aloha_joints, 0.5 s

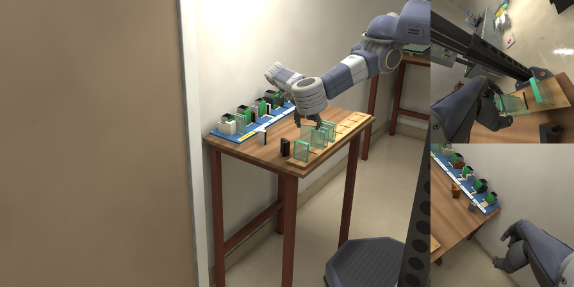R joints 100 88 -99 120 80 -46 7, 388 -338 179, -1 0 -100, 97 25 0, 25, tips 15 19 124, 15 75 126, 7 43 74, -10 40 66, -21 39 59. L joints 69 76 -101 101 112 -95 -133, 309 231 121, 8 -26 -96, 95 32 -1, 32, tips 15 -14 124, 15 -78 125, 6 -44 67, -10 -40 59, -21 -40 53. Torso joints 647. Base. Camera -464 1627 880, 59 -66 -46, -76 -65 -3
[1.207, 1.326, -1.756, 1.756, 1.957, -1.665, -2.328, 0.34, 0.015, -0.014, 0.124, 0.015, -0.078, 0.125, 0.006, -0.044, 0.067, -0.010, -0.040, 0.059, -0.021, -0.040, 0.053, 1.747, 1.540, -1.729, 2.086, 1.396, -0.809, 0.125, 0.26, 0.015, 0.019, 0.124, 0.015, 0.075, 0.126, 0.007, 0.043, 0.074, -0.010, 0.040, 0.066, -0.021, 0.039, 0.059, 0.647, 0.000, 0.000, 0.000]

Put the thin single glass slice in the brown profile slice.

[1.223, 1.348, -1.692, 1.727, 2.015, -1.536, -2.021, 0.18, 0.017, -0.043, 0.118, 0.018, -0.048, 0.118, 0.006, -0.045, 0.063, -0.011, -0.042, 0.056, -0.021, -0.041, 0.051, 1.748, 1.540, -1.728, 2.086, 1.396, -0.809, 0.125, 0.26, 0.015, 0.019, 0.124, 0.015, 0.075, 0.125, 0.007, 0.043, 0.074, -0.010, 0.040, 0.066, -0.021, 0.039, 0.059, 0.647, 0.000, 0.000, 0.000]
